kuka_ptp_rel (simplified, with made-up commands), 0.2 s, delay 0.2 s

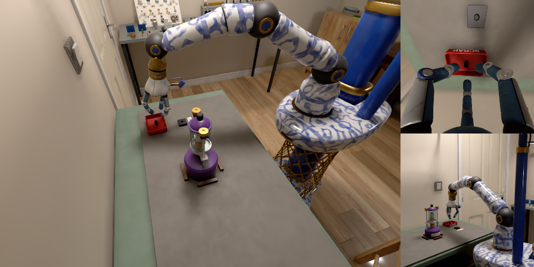R joints 24 53 -5 54 4 65 -75, 642 -281 96, 13 -7 -99, 67 74 4, 36, tips 0 -26 146, 22 13 147, -22 13 147. Torso joints 530. Base. Camera 804 342 567, -35 -62 -70, -86 51 -2

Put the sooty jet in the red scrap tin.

PTP_REL {A1 -0.22, A2 -5.90, A3 -0.04, A4 5.41, A5 -0.33, A6 2.55, A7 -0.01}
GRIP(36.0)
